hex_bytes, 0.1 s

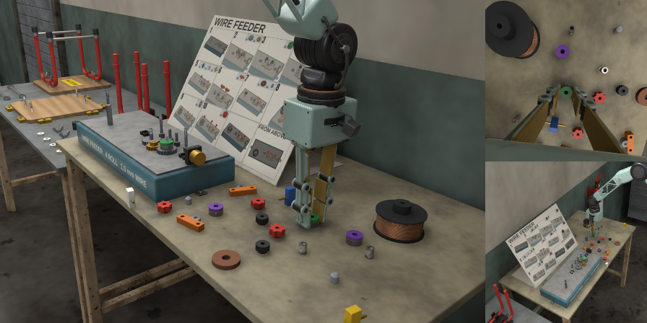R 148 460 844, 0 100 0, -82 0 -57, 31. Base. Camera 1308, 0 38 92, 100 -1 0

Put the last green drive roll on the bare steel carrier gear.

8008017D5800800800FFF800800800
